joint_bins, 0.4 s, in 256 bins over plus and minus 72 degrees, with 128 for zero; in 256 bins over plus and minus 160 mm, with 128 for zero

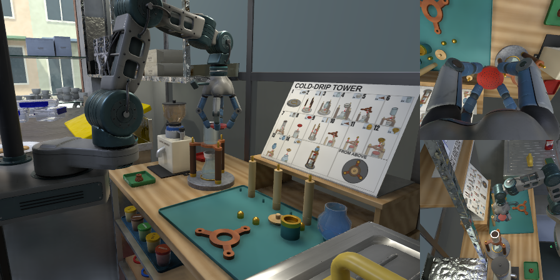R joints 43 -55 11 99 1 70 -40, 540 -35 1020, 0 0 -100, 62 78 0, 51, tips 0 -34 157, 35 0 157, 0 36 157, -36 0 157. Torso joints 584. Base. Camera 19 -871 1192, 49 84 -23, 86 -50 0

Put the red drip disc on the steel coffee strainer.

108 133 137 109 128 138 142 58 128 128 128 128 128 128 128 128 128 128 128 128 128 128 128 128
